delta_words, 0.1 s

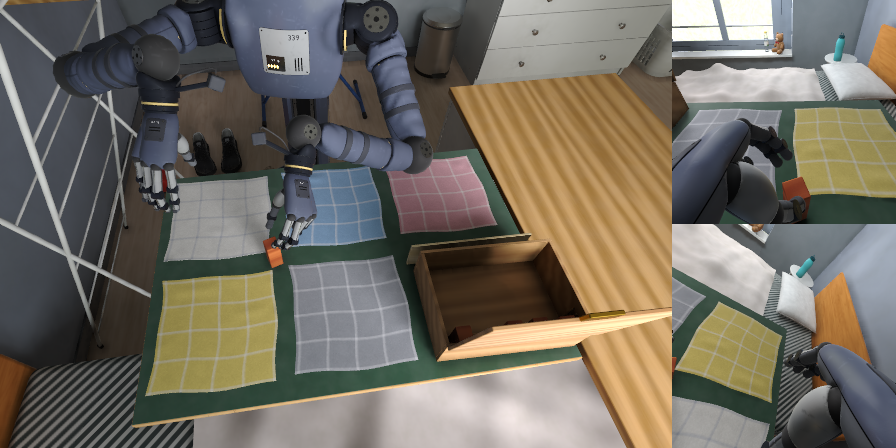R -295 558 491, 0 100 0, -10 0 -100, 96, tips 15 -12 123, 21 106 124, 4 106 125, -13 107 122, -28 104 102. L -130 685 459, -50 82 -28, -43 5 90, 42, tips 15 -18 124, 24 -75 125, 6 -75 125, -10 -40 66, -21 -39 59. Base. Camera 799, 0 82 58, 100 0 0

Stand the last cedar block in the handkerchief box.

R right 0 tipaway 0t500500500 L left 4 down 18 tipaway 0t500500500i500500500m500500499r500500499l501500500
